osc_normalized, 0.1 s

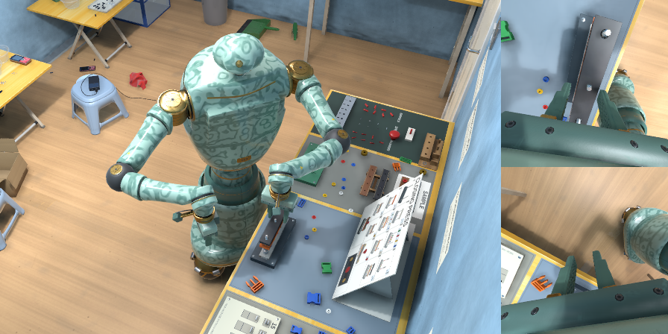R 492 -267 118, 0 0 -100, -100 -1 0, 27. L 511 -16 138, 0 0 -100, -70 -71 0, 43. Base. Camera 1426 -498 1479, -63 26 -73, 38 93 1

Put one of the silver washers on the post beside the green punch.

[0.000, 0.000, 0.000, 0.000, 0.000, 0.000, 0.51, -0.002, 0.135, 0.028, -0.004, -0.007, 0.061, 0.21, 0.000, 0.000, 0.000]
